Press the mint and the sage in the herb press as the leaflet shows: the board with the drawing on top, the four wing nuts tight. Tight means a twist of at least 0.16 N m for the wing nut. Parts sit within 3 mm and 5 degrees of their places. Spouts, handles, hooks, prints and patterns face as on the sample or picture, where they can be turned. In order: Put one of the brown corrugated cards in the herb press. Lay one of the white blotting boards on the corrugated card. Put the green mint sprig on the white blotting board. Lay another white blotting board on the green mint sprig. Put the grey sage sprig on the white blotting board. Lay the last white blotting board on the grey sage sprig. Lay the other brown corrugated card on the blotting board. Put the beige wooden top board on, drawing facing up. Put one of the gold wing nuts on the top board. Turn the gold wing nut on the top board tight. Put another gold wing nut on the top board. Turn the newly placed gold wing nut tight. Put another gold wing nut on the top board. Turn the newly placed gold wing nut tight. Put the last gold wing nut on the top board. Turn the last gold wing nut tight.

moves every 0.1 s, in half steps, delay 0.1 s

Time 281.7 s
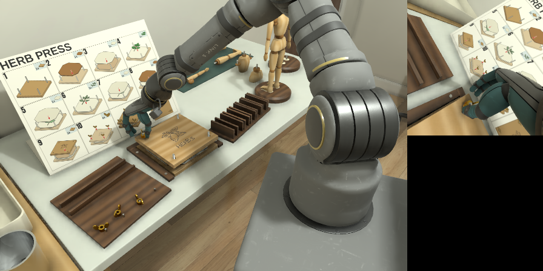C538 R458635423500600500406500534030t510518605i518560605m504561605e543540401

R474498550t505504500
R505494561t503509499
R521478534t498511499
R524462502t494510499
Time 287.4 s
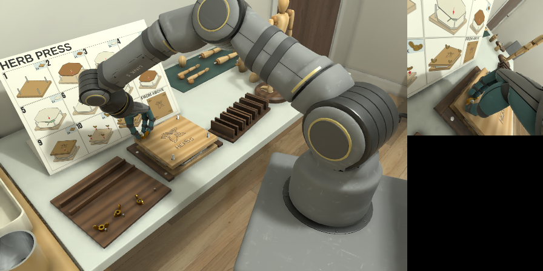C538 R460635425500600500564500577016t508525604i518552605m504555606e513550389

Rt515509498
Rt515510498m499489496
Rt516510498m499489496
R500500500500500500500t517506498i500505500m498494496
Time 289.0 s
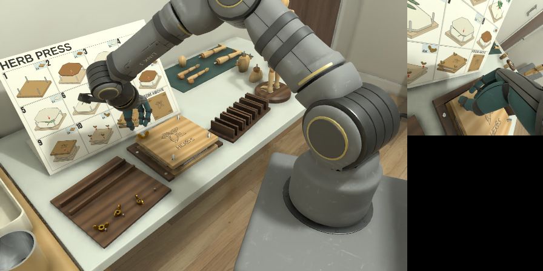C538 R460628423499600500537500593016t524525603i518557605m503553603e519539388

R512514377500534500500
R514522353500542498500
R517526341500544498500
R517530343500546498500
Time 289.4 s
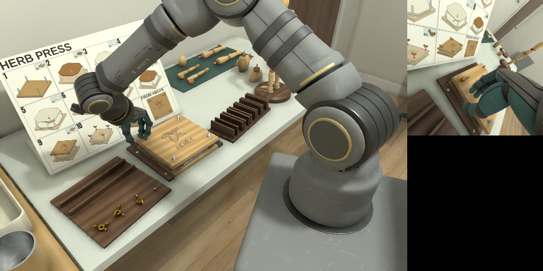C538 R462629406499600500552501586021t513523604i518557605m504556605e516538383

R518528359500542500500
R514526383498538500500
R511518417498528500500
R506514446498518498500
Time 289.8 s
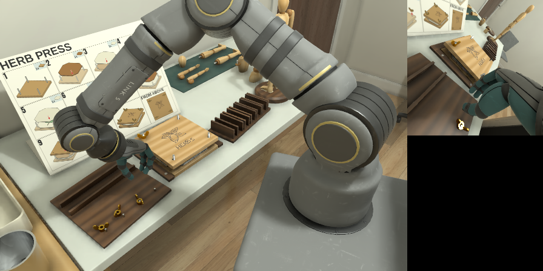C538 R464633382499600501571500571021t513522604i518557605m504557605e509540377

R504508472
hold
R500500498500502500500
hold
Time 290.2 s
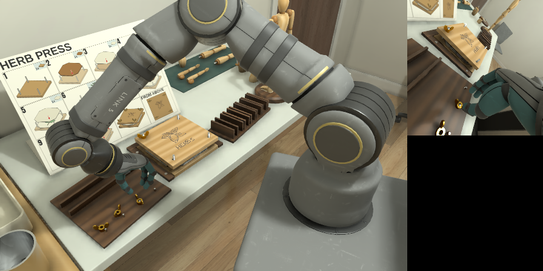C538 R465635375500600500576500565021t513522604i518557605m504557605e507542375

hold
R500502500500498500500
R500508500500494500500
R500516500498486500500
R500524500498480500500
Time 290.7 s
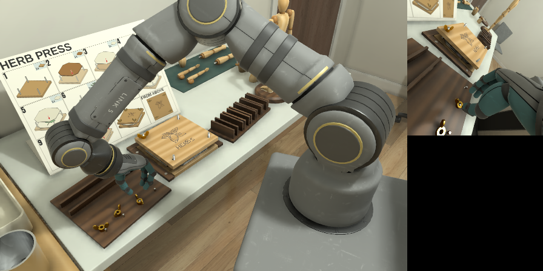C538 R465635375500600500576500565021t513522604i518557605m504557605e507542375

R498530498500474500500
R498534498500474500500
R498534498500476500500
R498530500500484500500
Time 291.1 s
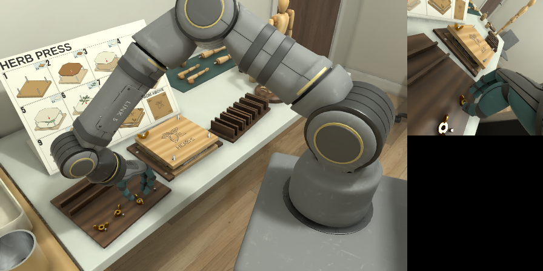C538 R465640375500600500567500574021t513522604i518557605m504557605e506544375

R500522500500490500500
hold
R500506500
hold
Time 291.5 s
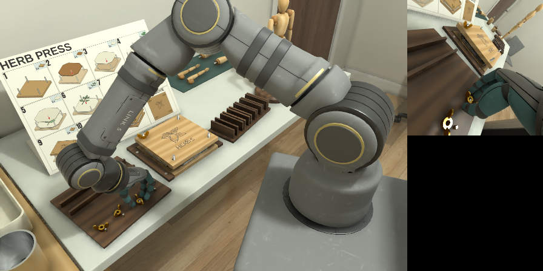C538 R465644374500600500561500579021t513522604i518557605m504557605e505545375

hold
hold
Rt500502500i500497500m500497500
Rt500504500i500495500m500495500
Ri500495500m500495500
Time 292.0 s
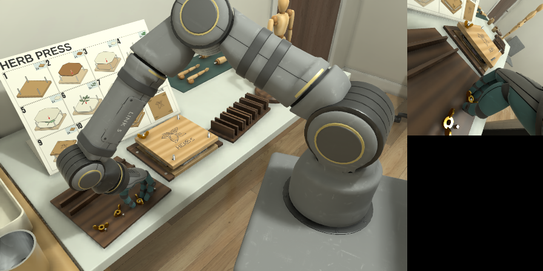C538 R465645374500600500561500579019t513523604i518555605m504555605e505546375

Rt500504500i500495500m500495500
Ri500495500m500495500
Rt499503501i500494500m500494500
Rt499503501i500494500m500494500
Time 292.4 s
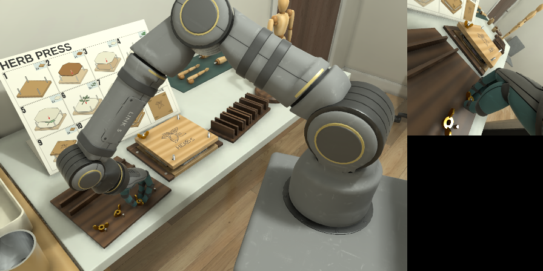C538 R465645374500600500561500579009t513527604i518549606m504549606e505546375

Rt500501500i500498499m500499499
Rt501505498i500496498m500498498
Rt501509496i499495497m500497497
Rt501511496i499493497m500496498
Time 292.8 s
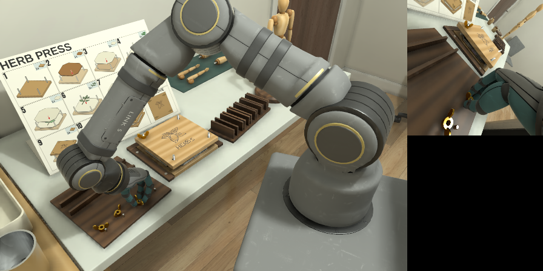C538 R465645374500600500561500579006t513528605i518547605m503548606e505546375

Rt500506498i499496499m500497499
Ri500496499m500496499
hold
Ri500495498
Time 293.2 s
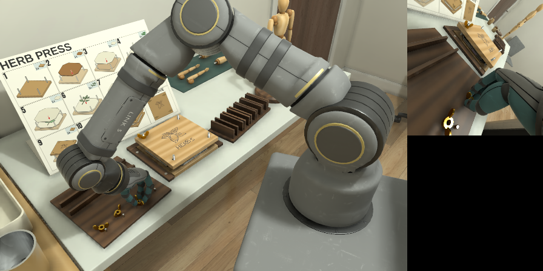C538 R465645374500600500561500579005t514529604i518547605m503548606e505546375

hold
hold
R500496502
R500490502
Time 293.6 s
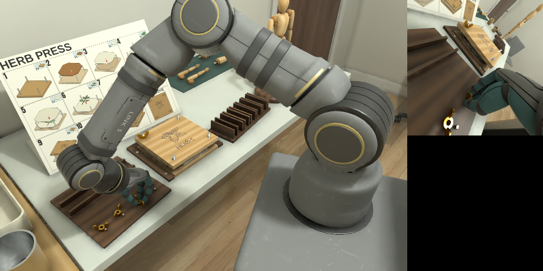C538 R465645374500600500561500579005t513529604i518546605m503548606e505546375

R500480500
R502468500500500502500
R504458502
R507452511500496500500
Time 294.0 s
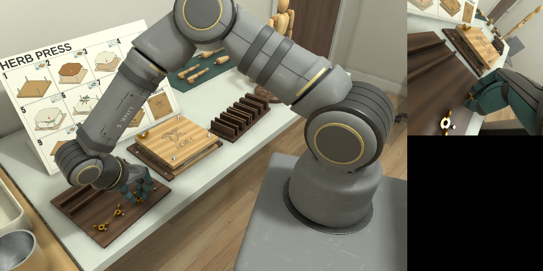C538 R465641374500600500561500579005t513529604i518546605m503548606e506544375

R519452532500490500500e537462515
R535456557500484500500
R557458589500474500500t499507498m501496498
R571458608500468500500
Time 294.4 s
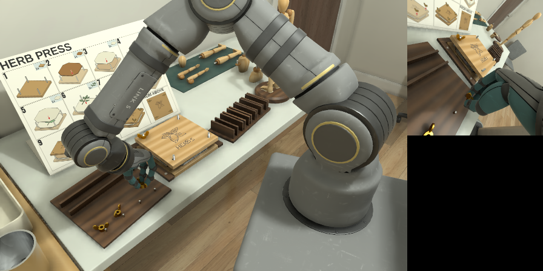C538 R468634380499600500556501583005t513529604i518546605m503548606e511538376

R577462613500466498500
R572470602502468498500t500508498m500495498
R554480579502474498500t500510497i499495499
R538486553500482500500t500511497
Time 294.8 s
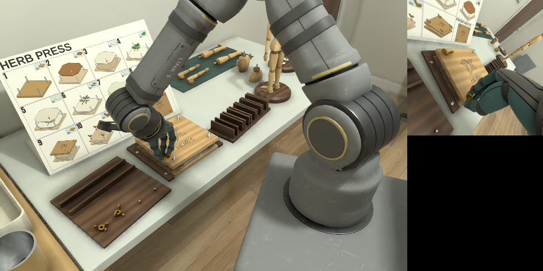C538 R480628397500600500540500592005t513529604i518546605m503547606e525527379

R520492530500490500500i499495498
Rt501504498i500496498
R501498506t501504499i500495498m500499500
Rt500499502i500498501m500499501
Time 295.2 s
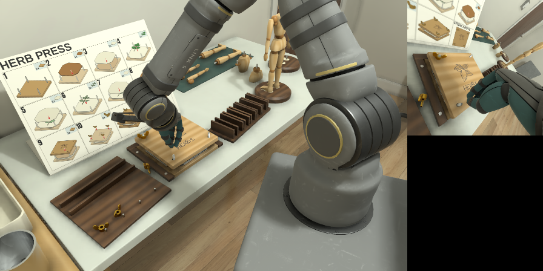C538 R483627402500600500534500594000t513535602i517543604m503543604e531523378

Rt500499502
Rt500501501m500499501
Rt501500500
Rt501506498i500495498m500498499
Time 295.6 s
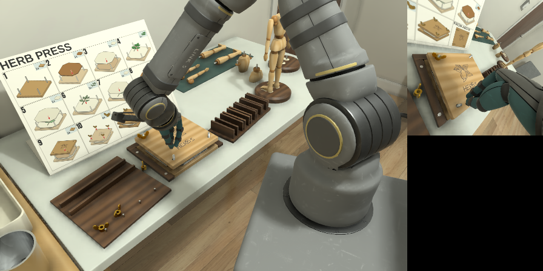C538 R483627402500600500534500594000t512534604i517543606m503542605e531523378

Rt501510496i499492497m500497498
Rt501511496i499492497m501496498
Rt502508498i500497499
Rt501494502i500511503m501492491
Rt500478503i499530503m501490475
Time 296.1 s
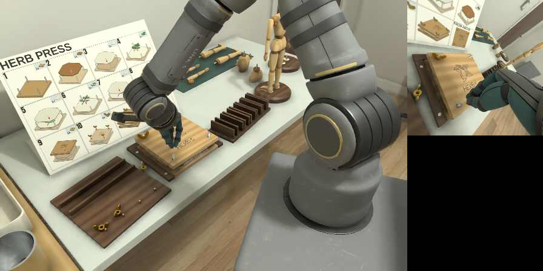C538 R483627402500600500534500594000t512535604i518542605m504540604e531523378

Rt499467502i497541500m501495464
Rt499463498i497535496m501501470
Rt500472496i496521495
Rt501484496m500502496
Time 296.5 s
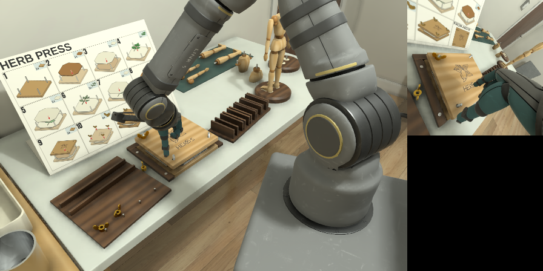C538 R483627402500600500534500594045t512500606i515583606m505534567e531523378

Rm500502498
Rm500502498
hold
hold
R498500500500502500500t500503501i500497501
